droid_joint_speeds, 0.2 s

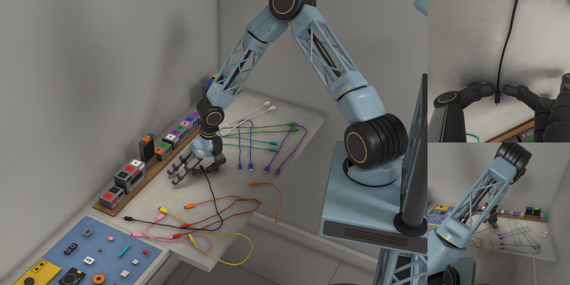R joints 48 56 35 113 -67 27 -3, 640 -197 825, 10 3 -99, 78 61 9, 14, tips 0 -20 158, 30 124 157, 0 17 160, -30 122 159. Torso joints 592. Base. Camera 116 1435 2290, 22 -76 -61, -96 -27 -2

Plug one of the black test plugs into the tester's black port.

[0.01, 0.00, 0.00, 0.00, 0.01, 0.00, -0.01, 0.97, 0.000, 0.019, -0.003, 0.000, 0.000, 0.000, 0.000, -0.015, 0.000, 0.000, 0.000, 0.000, 0.000, 0.000, 0.000, 0.00]
